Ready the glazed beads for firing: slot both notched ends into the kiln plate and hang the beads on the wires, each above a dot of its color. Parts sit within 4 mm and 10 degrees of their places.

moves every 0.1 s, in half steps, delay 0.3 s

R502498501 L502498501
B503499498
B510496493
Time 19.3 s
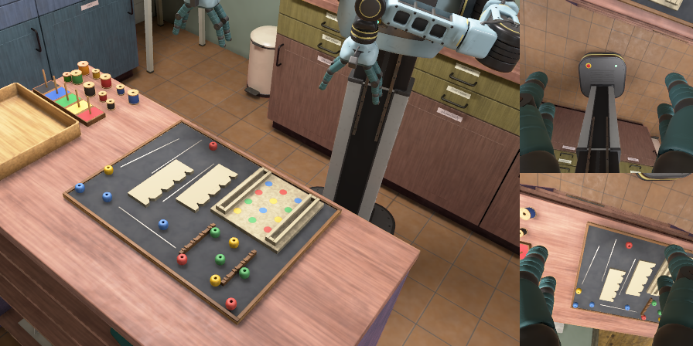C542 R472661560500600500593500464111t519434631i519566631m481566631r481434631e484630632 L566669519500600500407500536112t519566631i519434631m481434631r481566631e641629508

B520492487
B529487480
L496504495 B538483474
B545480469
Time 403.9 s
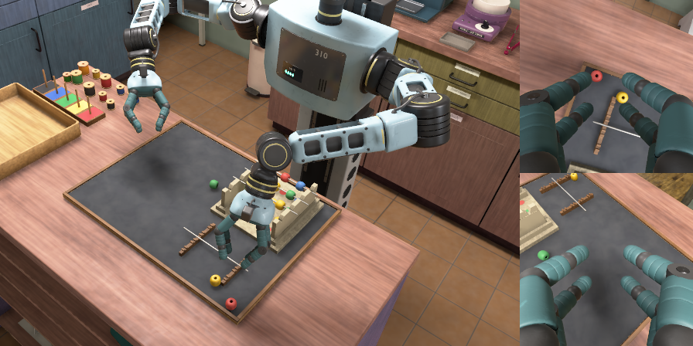C542 R444697507517562423402500479032t519475631i519524631m481524631r481476631e443666626 L501704412471583452408491539029t519523631i519478631m481478631r481522631e590645456

L495574483482520503500
L497562488486516502500e493528496
L500548494490512501500e489520497
L501528498
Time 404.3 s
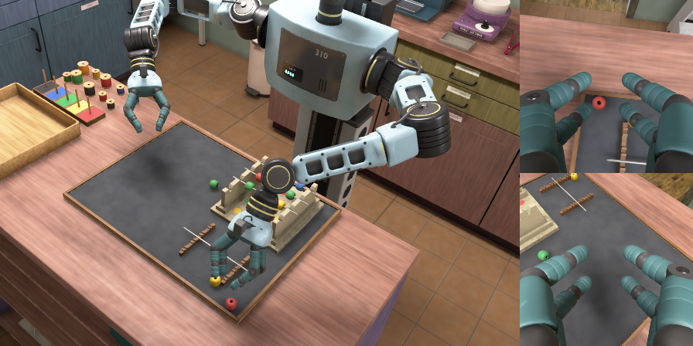C542 R444697507517562423402500479032t519475631i519524631m481524631r481476631e443666626 L498714406461574445417497555029t519523631i519478631m481478631r481522631e591651455

hold
hold
hold
L506508500
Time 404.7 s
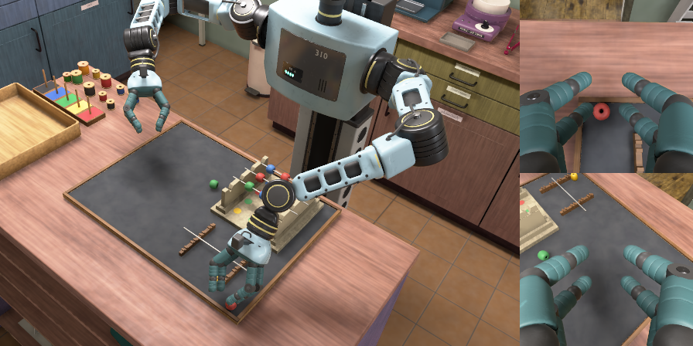C542 R444697507517562423402500479032t519475631i519524631m481524631r481476631e443667626 L497722405457571444421500561029t519523631i519478631m481478631r481522631e590654454

L508516498
L510524497
L508524498
L504522501
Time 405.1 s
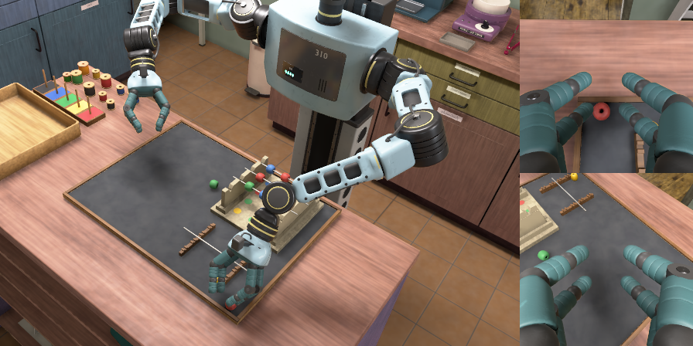C542 R444697507517562423402500479032t519475631i519524631m481524631r481476631e443667626 L498723405457571444421500561029t519523631i519478631m481478631r481522631e590654454

L501514504
L499508504
L497506505
L499506504
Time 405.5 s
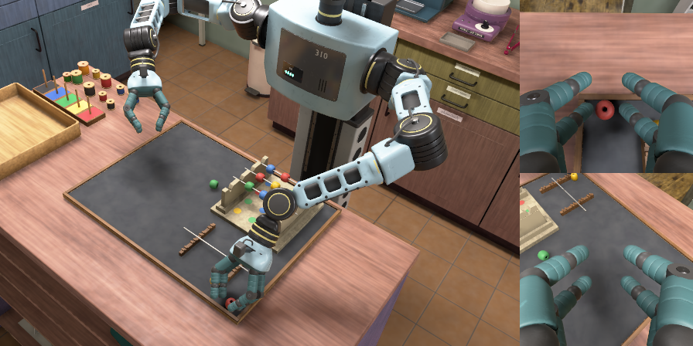C542 R444697507517562423402500479032t519475631i519524631m481524631r481476631e443667626 L499726404457571444421500561029t519523631i519478631m481478631r481522631e590656454

hold
L502502501
L502502501
hold
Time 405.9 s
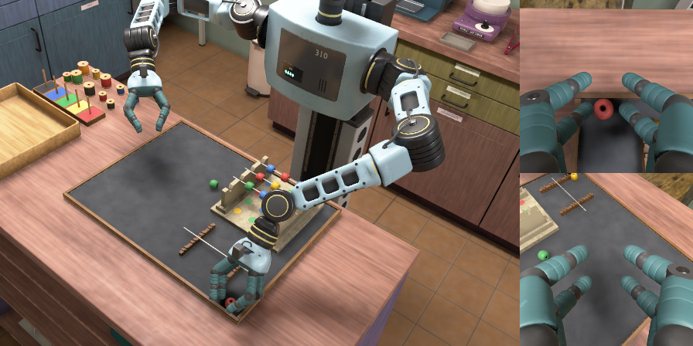C542 R444697507517562423402500478032t519475631i519524631m481524631r481476631e443667626 L498728405457571444421500561029t519523631i519478631m481478631r481522631e589657454

hold
hold
Lt500495500i500506500m500505500r500495500
hold
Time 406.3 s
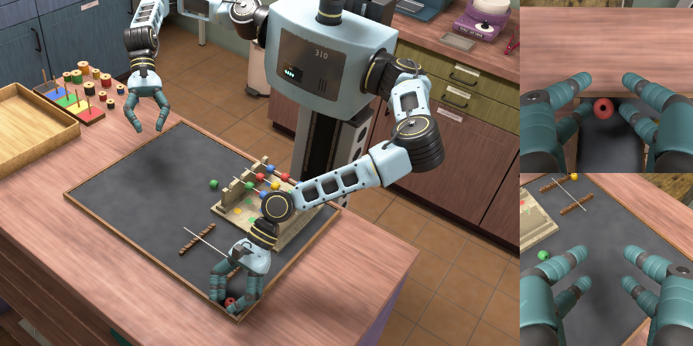C542 R444697507517562423402500479032t519475631i519524631m481524631r481476631e443667626 L498728405457571444421500561029t519523631i519478631m481478631r481522631e589657454

Lt500495500m500505500r500495500
Li500504499m500504499r500496499
Lt500496498i500508497m500508497r500491497
L502498501t500495498i500510496m500510496r500490496
L502492501t500495498i500509497m500510497r500489497
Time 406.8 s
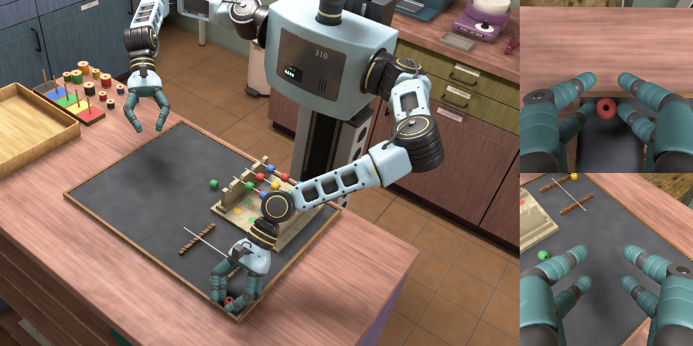C542 R444697507517561423402500479032t519475631i519524631m481524631r481476631e443667626 L498728405457571444421500561018t519518631i519483631m481482631r481519631e589657454

L502484501r500490497
L501472504
L498460509t500504502i500490503m500501500r500500501
L494444516
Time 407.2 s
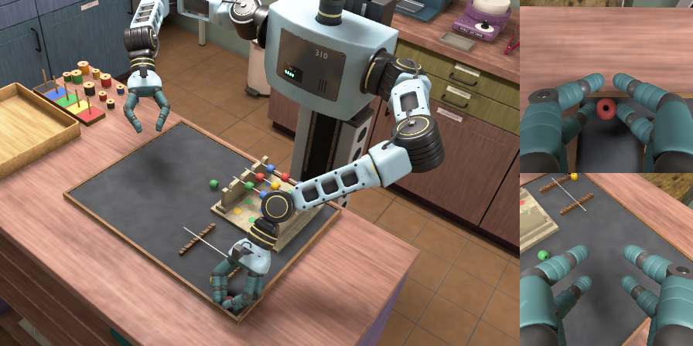C542 R444697507517562423402500478032t519475631i519524631m481524631r481476631e443667626 L498728405457571444421500561004t519512629i519493628m481483631r481517631e589657454

L491434526t500504502i500491503r500499500
L486434544m500502500
L481442562r500497499e494464508
L470458582m500503500r500497499
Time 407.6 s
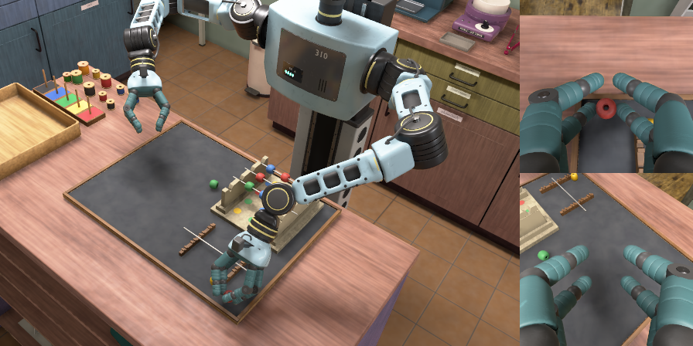C542 R444697507517562423402500478032t519475631i519524631m481524631r481476631e443667626 L497721406457571444421500561013t519515630i519486630m481482631r481518632e591653454

L464474598r500497499
L457488610
L457494617m500504499r500496499
L456496621e438490516
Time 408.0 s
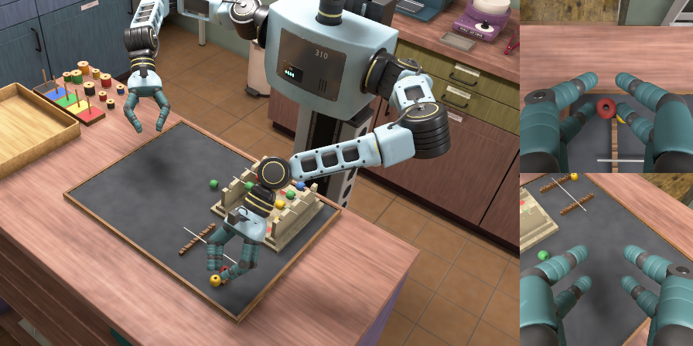C542 R444697507517562423402500478032t519475631i519524631m481524631r481476631e443667626 L493712417457571444421500561016t519516631i519484631m481482632r481518632e588648456

L454498622e433486522
L454498622r500496499
L454500622m500505499
L456502619r500495499
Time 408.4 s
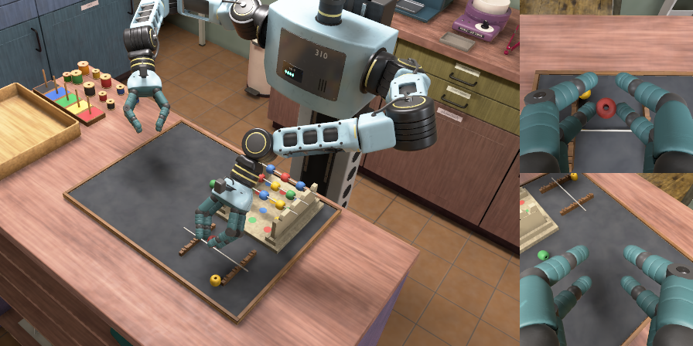C542 R444697507517562423402500479032t519475631i519524631m481524631r481476631e443667626 L486711436457571444421500561016t519516631i519484631m481482632r481518631e579646458

L459504616m500505498
L464514604
L468524591r500495498
L475542572m500505498
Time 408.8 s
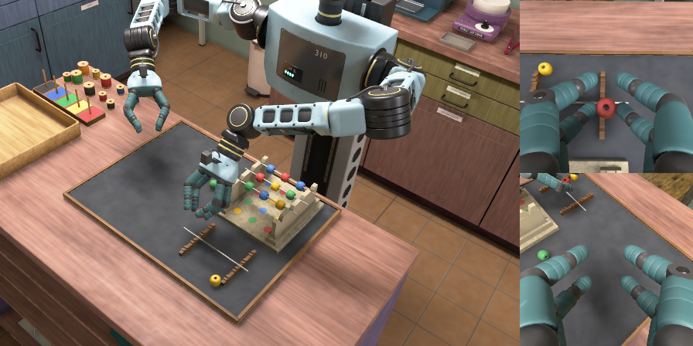C542 R444697508517562423402500479032t519475631i519524631m481524631r481476631e443667626 L477711457457571444421500561016t519516631i519484631m481483632r481518632e567645463

L482554553r500494498
L490560536m500506498
L495558524
L498548515r500494498
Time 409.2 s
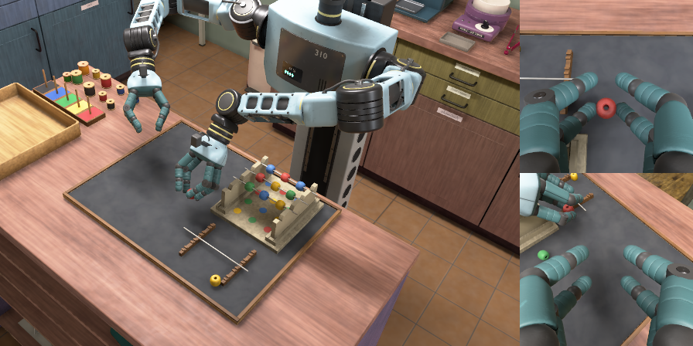C542 R444697508517562423402500479032t519475631i519524631m481524631r481476631e443667626 L472715470457571444421500561016t519516631i519484631m481483631r481517631e558647467

L500538508
L501524504
L503516503m500507498
L502506501
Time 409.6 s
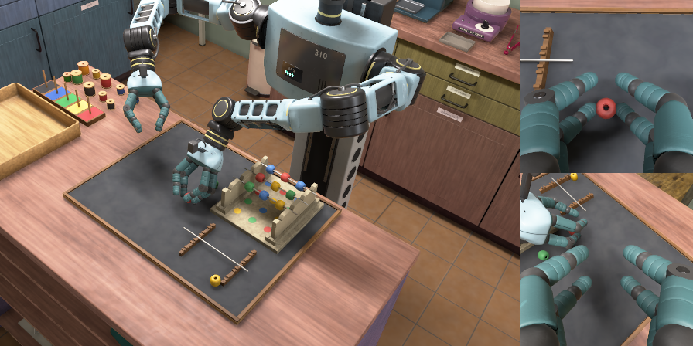C542 R444697507517562423402500479032t519475631i519524631m481524631r481476631e443667626 L470725476457571444421500561016t519516631i519484631m481483631r481517631e553653470

Lr500493498
hold
hold
Lt500508500i500492500m500498498r500502498
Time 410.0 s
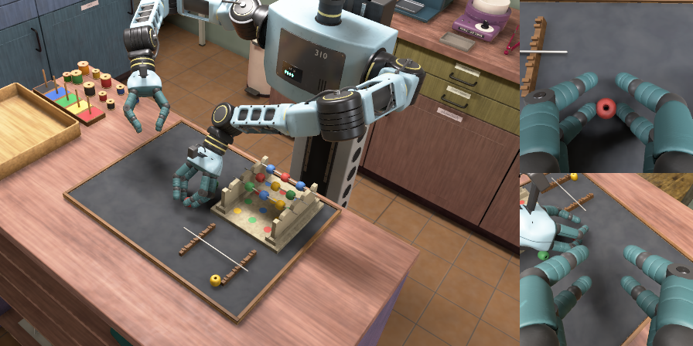C542 R444697507517561423402500478032t519475631i519524631m481524631r481476631e443667626 L470728476457571444421500561016t519516631i519484631m481483631r481517631e552655470

Lm500497498r500503498
Lm500496498r500504498
Lm500496500r500505500
Lm500496501r500504501
Lr500503502
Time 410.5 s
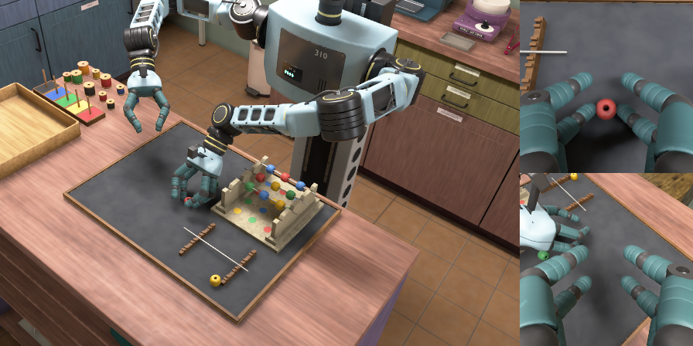C542 R444697508517561423402500478032t519475631i519524631m481524631r481476631e443667626 L470728476457571444421500561031t519524631i519477631m481480630r481520630e552655470

L502492501m500498501r500502501
L504484499
L505470496500502500500e508478498
L507458488501508498500
L511452472503518495500
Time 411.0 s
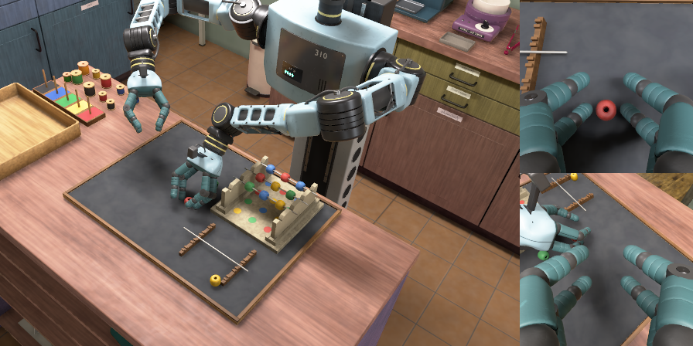C542 R444697507517561423402500478032t519475631i519524631m481524631r481476631e443667626 L470728476457571444421500561032t519524631i519476631m481476631r481524631e552655470

L516452447505528490500
L526462419506542484500
L532474397509552481500
L538486382510560476500
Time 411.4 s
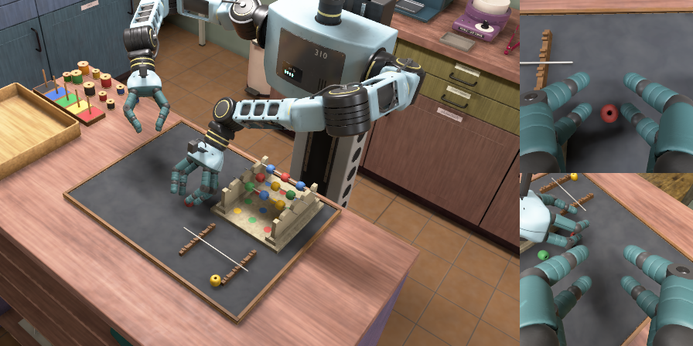C542 R444697508517561423402500478032t519475631i519524631m481524631r481476631e443667626 L471721473455572447425501566032t519524631i519476631m481476631r481524631e558649467

L540492374510562476500
L541496371510564476500
L541498369510564478500
L540502374510564478500
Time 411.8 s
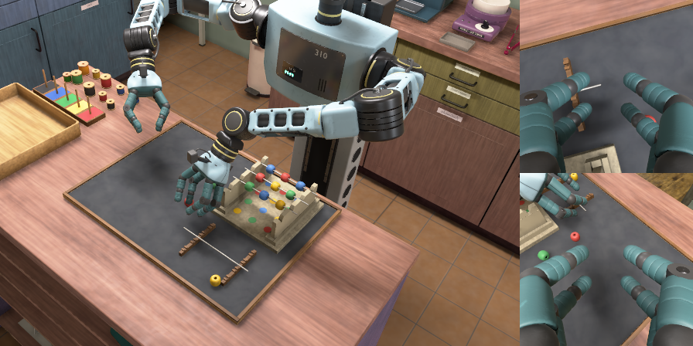C542 R444697507517561423402500478032t519475631i519524631m481524631r481476631e443667626 L476718457452580465447505585032t519524631i519476631m481476631r481524631e574647459

L540508380508564479500
L535516398507558481500
L530522416508550483500
L521526444505536488500
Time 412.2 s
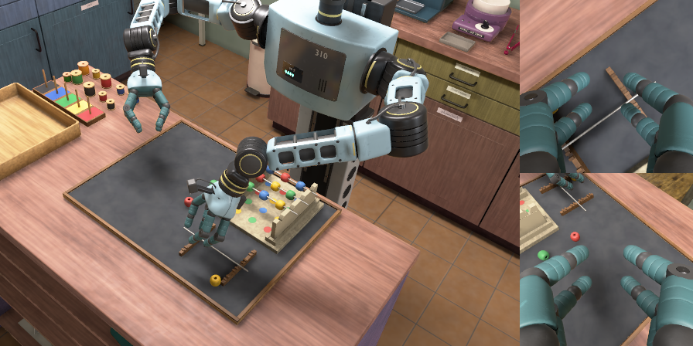C542 R444697507517561423402500479032t519475631i519524631m481524631r481476631e443667626 L482718435455588488482504598032t519524631i519476631m481476631r481524631e581654456

L515522464502524493500
L510514485501514496500
L507506494499506498500
hold
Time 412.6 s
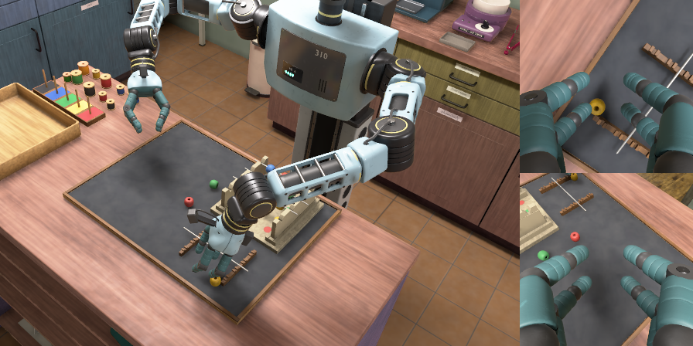C542 R444698507517562423402500479032t519475631i519524631m481524631r481476631e443667626 L487722422462592504509500600032t519524631i519476631m481476631r481524631e574662457

hold
L502506501
L502514499
L504526499
L504532499
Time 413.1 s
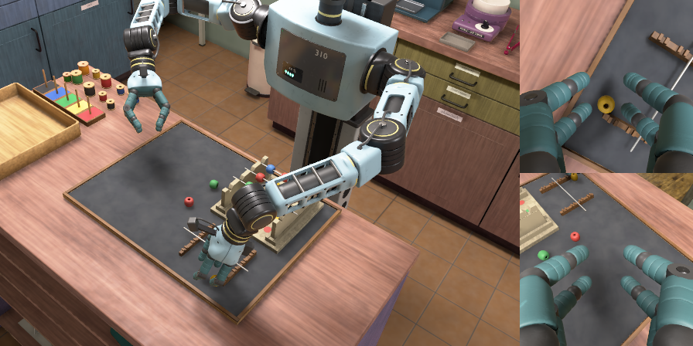C542 R444697507517561423402500479032t519475631i519524631m481524631r481476631e443667626 L487723420463593505513500599032t519524631i519476631m481476631r481524631e573663457

L504530499
L504520501
L502510501
hold
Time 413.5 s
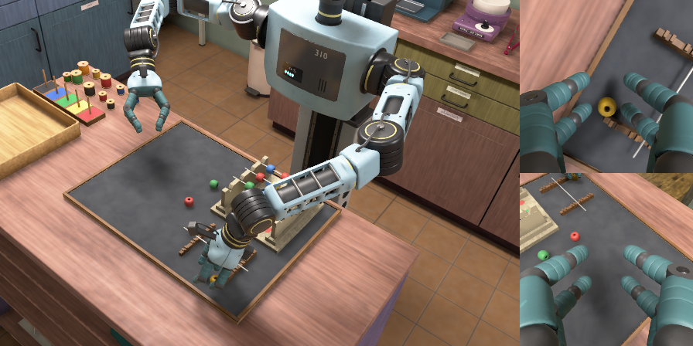C542 R444697507517562423402500479032t519475631i519524631m481524631r481476631e443667626 L487727420463593505513500599032t519524631i519476631m481476631r481524631e572665458

L502500501
hold
hold
Lt500495500i500505500m500505500r500495500
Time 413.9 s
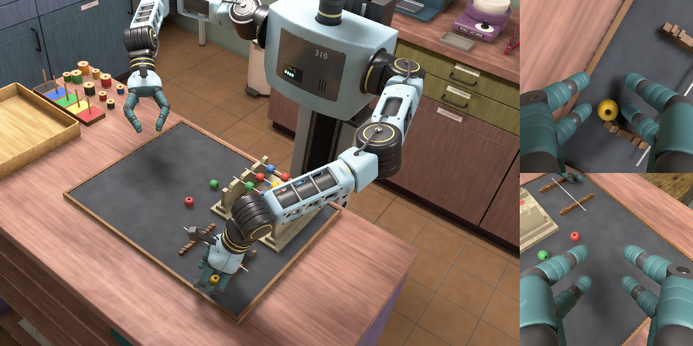C542 R444697507517561423402500478032t519475631i519524631m481524631r481476631e443667626 L487730420463593505513500599032t519524631i519476631m481476631r481524631e572666458

L502498501500502500500
Lt500495500i500505500
Lt500496500i500505500m500504500r500495500
Lt500497499i500504499m500504499r500496499
Lt500494498i500509497m500509497r500491497
L505494503i500509497m500510497r500491497
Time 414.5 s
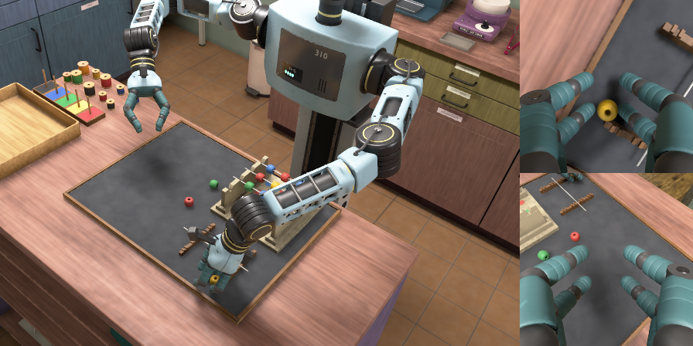C542 R444697507517562423402500479032t519475631i519524631m481524631r481476631e443667626 L487730420463593505514500599022t519519631i519481631m481481631r481520631e572666458

L503488503500498500500t500495498i500508497r500491497
L500478508t500498499
L495472518t500499500
L485472536i500501500
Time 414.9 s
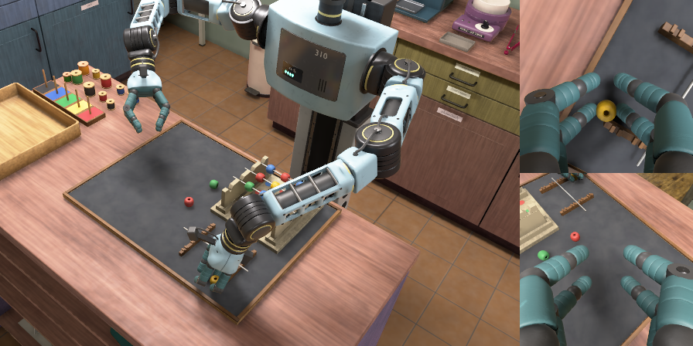C542 R444697507517561423402500478032t519475631i519524631m481524631r481476631e443667626 L487729420463593505514500599010t519514629i519488629m481483630r481517630e572666458

L475474555
L461482580t500505503i500492504m500500501r500499501
L450490598t500505502
L444496608m500501501e473480514
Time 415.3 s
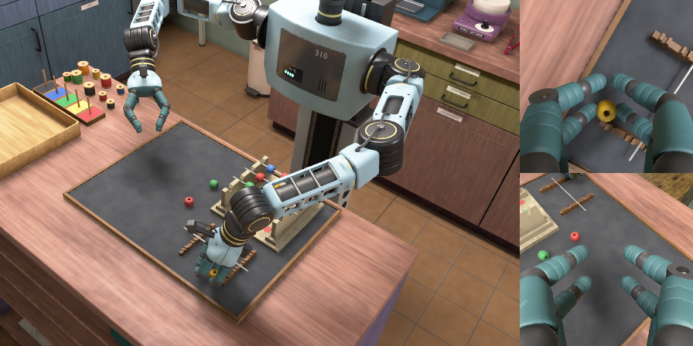C542 R444697507517562423402500478032t519475631i519524631m481524631r481476631e443667626 L485725423463593505513500599004t519512629i519492628m481483630r481517630e573663457

L442498613i500496501r500498500
L442498613m500503499r500497500
L444500614
L446502608m500504499r500497499
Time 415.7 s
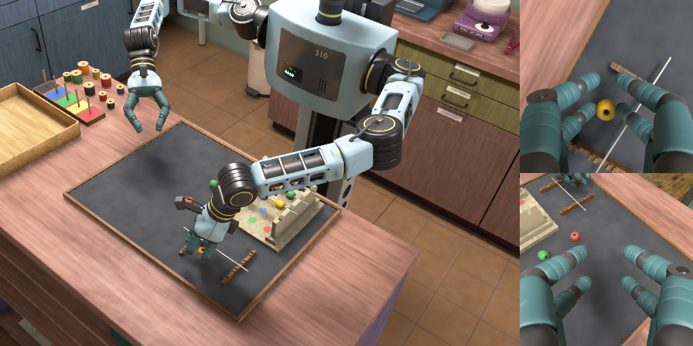C542 R444697507517562423402500478032t519475631i519524631m481524631r481476631e443667626 L477724439463593505513500599015t519516631i519485631m481482632r481518632e569659459

L452504598
L461512580m500504499r500496499
L472518560501500502500r500496499
L485524536
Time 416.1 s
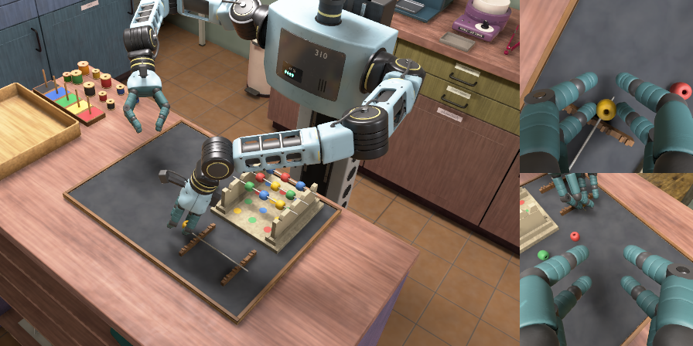C542 R444697508517562423402500479032t519475631i519524631m481524631r481476631e443667626 L467724458464593505513500599017t519517631i519483631m481482632r481518632e561658463

L493524519m500504498r500496498
L500518506m500505498
L503512503r500495498
L502506501
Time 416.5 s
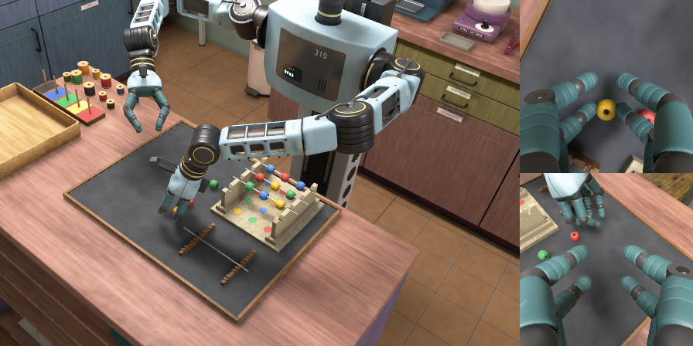C542 R444697508517561423402500479032t519475631i519524631m481524631r481476631e443667626 L462727467463593505513500599017t519517631i519483631m481482632r481518632e557659466

hold
Lm500505498
Lr500494498
hold
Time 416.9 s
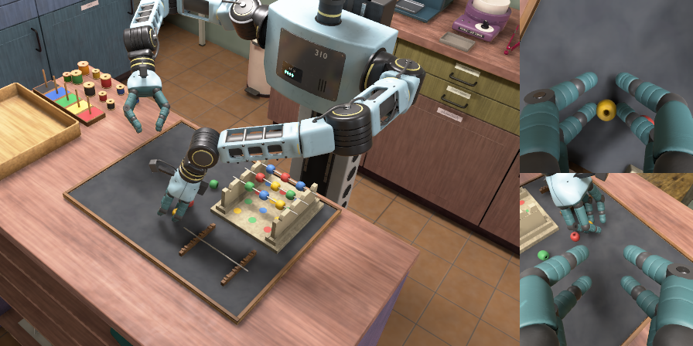C542 R444697507517561423402500478032t519475631i519524631m481524631r481476631e443667626 L461729468463593505513500599017t519517631i519483631m481483631r481518631e556660466

Lm500506498
Lt500508500i500492500m500497499r500503499
L504498501500502500500m500495499r500505499
Lm500495499r500505499
Lm500495500r500505500
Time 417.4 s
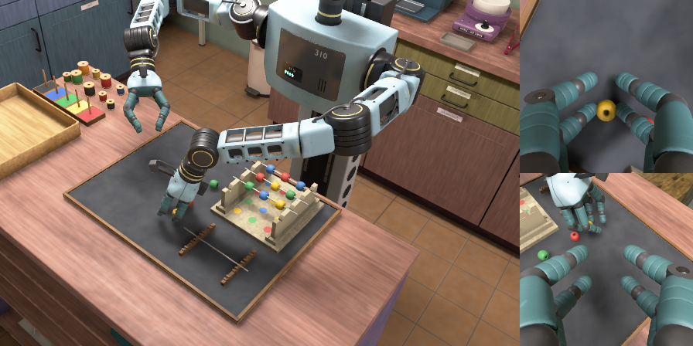C542 R444697507517561423402500479032t519475631i519524631m481524631r481476631e443667626 L461730468463593505513500599018t519517631i519483631m481483631r481517631e556660466

Lm500497501
Lm500498501r500502501
L502496501
L502490501
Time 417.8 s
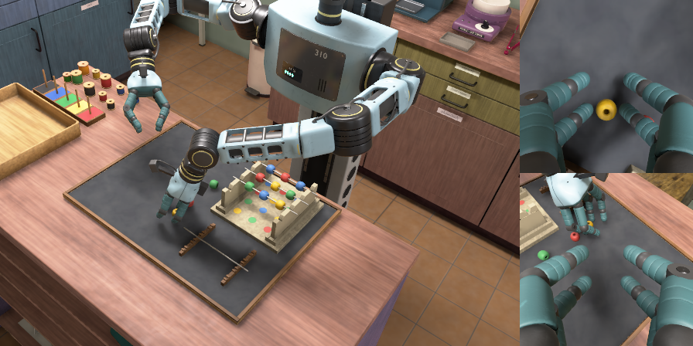C542 R444697507517561423402500478032t519475631i519524631m481524631r481476631e443667626 L461729468463593505514500599033t519525631i519476631m481476631r481524630e557660466

L504480499500496500500
L508472498500492500500
L515468494502482499500
L524470489506470498500
L535478484508456498500e522468489
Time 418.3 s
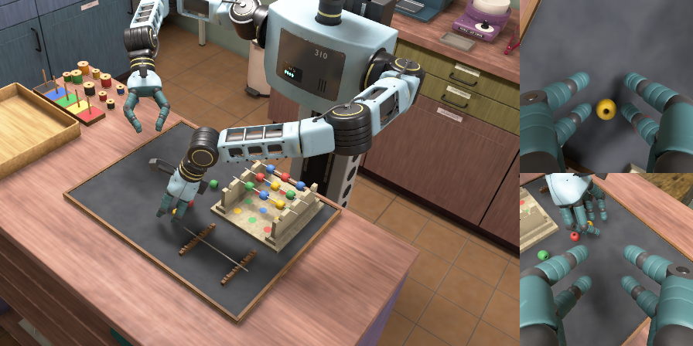C542 R444697507517561423402500478032t519475631i519524631m481524631r481476631e443667626 L461728468463593505513500599033t519525631i519476631m481476631r481524631e557659466

L542488479510442497500e522462491
L549496475511432495500e525462493
L548500473511428495500e521470494
L550500471513426494500e519476494
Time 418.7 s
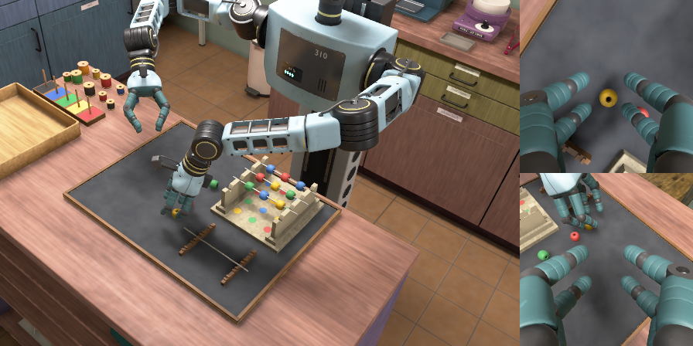C542 R444697508517561423402500478032t519475631i519524631m481524631r481476631e443667626 L464724466463593502498497600033t519525631i519476631m481476631r481524631e560655465

L548500471513426494500
L546500472513426494500
L545498470511426495500
L543498471511426495500
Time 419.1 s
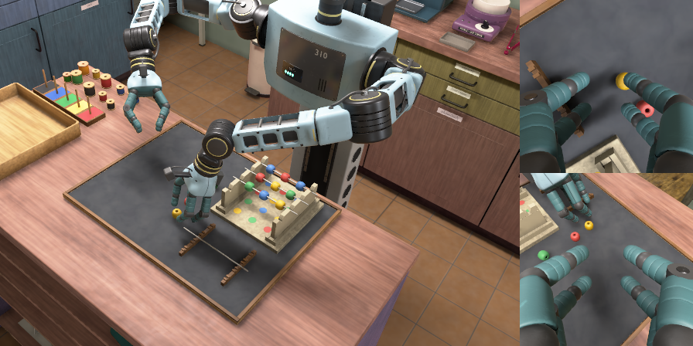C542 R444697508517561423402500478032t519475631i519524631m481524631r481476631e443666626 L472723462467594494459492591033t519525631i519476631m481476631r481524631e564649463

L542498467511426495500
L542500467511424495500
L542500465511424495500
L541500463513426494500
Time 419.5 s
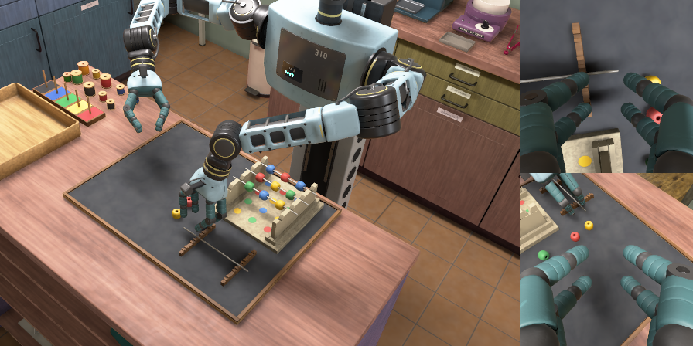C542 R444697507517561423402500478032t519475631i519524631m481524631r481476631e443667626 L479723456474596487425488565033t519525631i519475631m481476631r481524631e567646463

L539498462513426494500
L540498459513426494500e499496502
L540500459511426495500
L540500459511426495500
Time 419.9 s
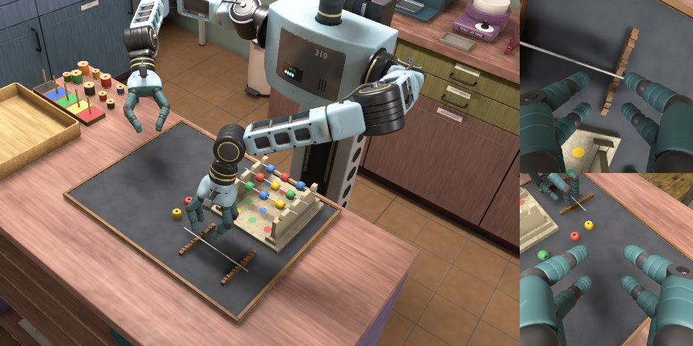C542 R444697507517561423402500478032t519475631i519524631m481524631r481476631e443667626 L486724450483597484404487525033t519525631i519475631m481476631r481524631e568644463

L540500457511426495500
L541500455511426495500
L540500453511426495500
L540500453511430495500e503528489
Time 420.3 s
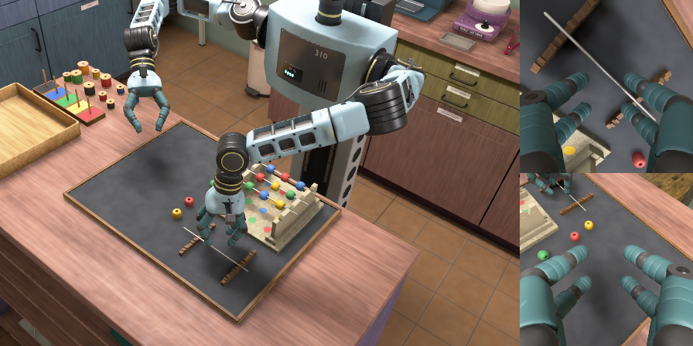C542 R444697508517561423402500479032t519475631i519524631m481524631r481476631e443667626 L493724443493599487403490476033t519525631i519475631m481476631r481524631e569644462

L540500457511434495500
L535500463509444495500
L527500471505458496500
L518500482504472499500
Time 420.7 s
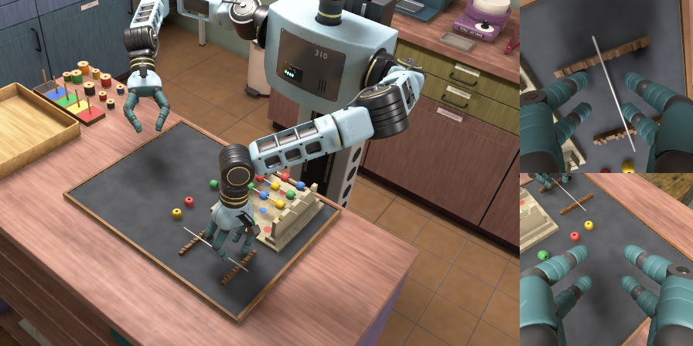C542 R444697507517561423402500479032t519475631i519524631m481524631r481476631e443667626 L500724435501600492422496438033t519525631i519475631m481476631r481524631e570647461

hold
hold
hold
R508504493501504502500
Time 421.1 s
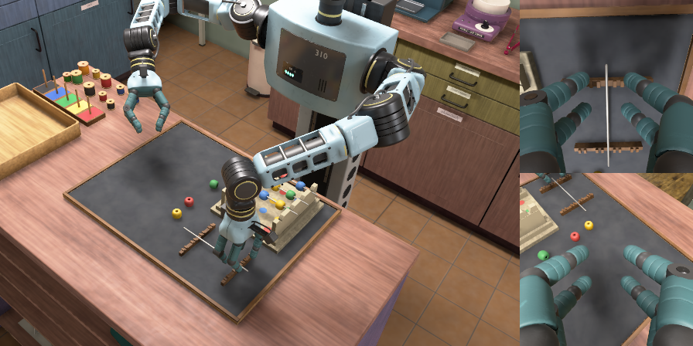C542 R444697507517562423402500479032t519475631i519524631m481524631r481476631e443667626 L504724430504600497439500421033t519525631i519475631m481476631r481524631e570649460

R516510485501512502500
R529516471501522502500
R542522458500532500500 L504498499
R556532444500542500500
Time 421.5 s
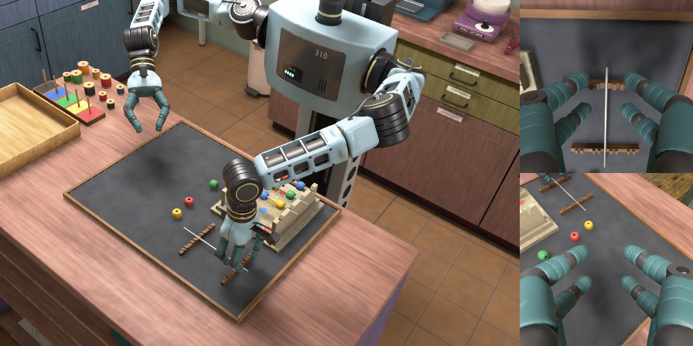C542 R444698507516562423402500480032t519475631i519524631m481524631r481476631e442667625 L504724430504600497440500420033t519525631i519475631m481476631r481524631e570649460

R567538430500552500500
R574540420498560501500e476576361
R577540415498564501500e490590332 L502500501
R575540415496564501500
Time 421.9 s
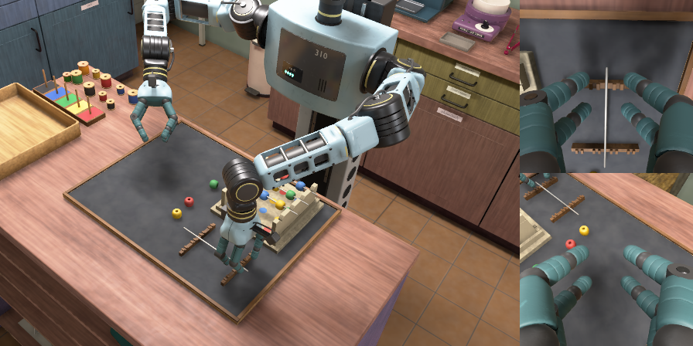C542 R450702501504563422400500495033t519475631i519524631m481524631r481476631e440671620 L504724430504600497440500420033t519525631i519475631m481476631r481524631e571649460

R571542423496562501500
R562544436498556501500
R552546451501548502500e545534368
R538544468501536502500e530502404
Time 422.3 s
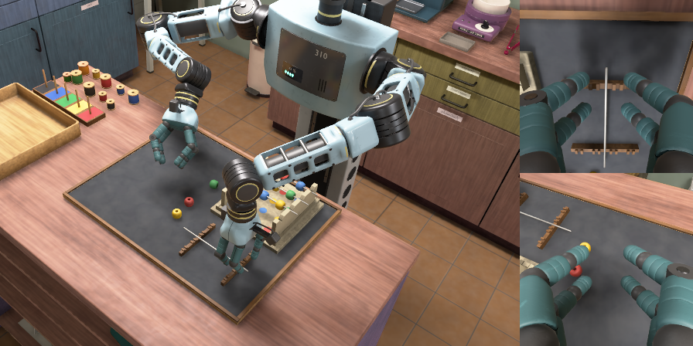C542 R461709487478563425404500529033t519475631i519525631m481524631r481476631e438685595 L504724430504600497440500420033t519525631i519475631m481476631r481524631e571649460

R523538481501524502500e516480433
R512528490501516502500e507482460
R503520497e504488478
R502512501500504500500e502494491
